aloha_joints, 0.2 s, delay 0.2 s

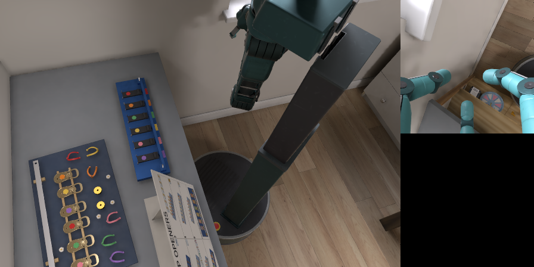R joints 62 3 145 19 -85 169, 304 -304 249, 32 -28 -91, -68 60 -42, 49, tips 0 -33 153, 28 16 153, -28 16 153. Torso joints 728. Base. Camera -137 628 1135, 25 -43 -87, -77 -63 9
[1.089, 0.059, 2.530, 0.331, -1.485, 2.951, 0.33, 0.000, -0.033, 0.153, 0.028, 0.016, 0.153, -0.028, 0.016, 0.153, 0.728, 0.000, 0.000, 0.000]

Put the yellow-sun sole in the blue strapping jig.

[1.083, 0.056, 2.533, 0.325, -1.484, 2.953, 0.34, 0.000, -0.033, 0.153, 0.029, 0.017, 0.153, -0.029, 0.017, 0.153, 0.728, 0.000, 0.000, 0.169]
